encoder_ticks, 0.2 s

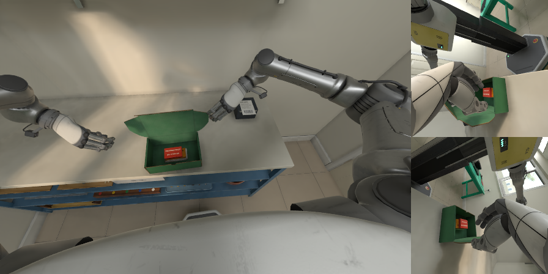R joints 53 59 -51 108 130 -65 -110, 537 -113 1020, 20 57 -79, -81 56 19, 35, tips 14 25 134, 25 76 135, 7 76 135, -12 77 132. L joints 64 90 -79 110 148 -64 -144, 475 333 1004, 31 -48 -82, 80 60 -5, 35, tips 14 -25 134, 25 -76 135, 6 -77 135, -11 -77 132. Torso joints 792. Base. Head -8 56. Camera 125 -9 1478, 55 -8 -83, -14 -99 0
2650,2724,1472,3281,3527,1307,802,35,14,25,134,25,76,135,7,76,135,-12,77,132,2780,3068,1147,3301,3734,1316,411,35,14,-25,134,25,-76,135,6,-77,135,-11,-77,132,792,0,0,2048,1957,2686

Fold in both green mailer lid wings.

2680,2687,1470,3215,3548,1204,705,35,15,25,134,25,77,135,7,76,135,-12,77,132,2801,3002,1158,3218,3734,1208,350,35,14,-25,135,25,-76,135,6,-76,135,-11,-76,132,793,0,0,2048,1957,2684
